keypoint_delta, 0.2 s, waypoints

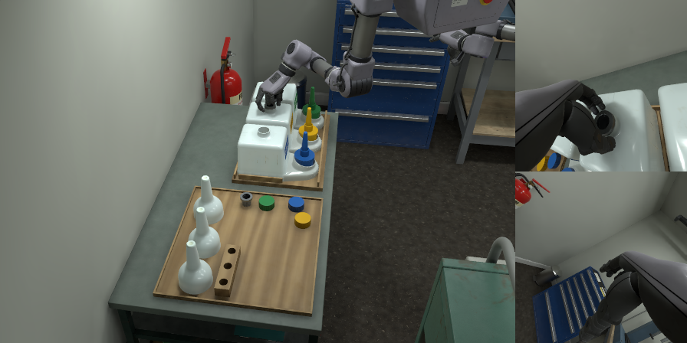R 695 904 1821, 10 77 63, -54 -49 68, 96, tips 15 -12 123, 26 105 124, 5 106 125, -16 106 122, -40 102 103. L 33 1037 1655, 1 100 0, 90 -1 44, 52, tips 15 -13 124, 24 -80 125, 5 -81 126, -11 -41 63, -27 -38 57. Base. Camera 1234, -1 63 77, 100 1 0

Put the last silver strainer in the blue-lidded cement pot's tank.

Rt500500500i500500500r500500500 L500500500496500498504500502t500501500i500500500m500500500r500501503l500501503 B500500500
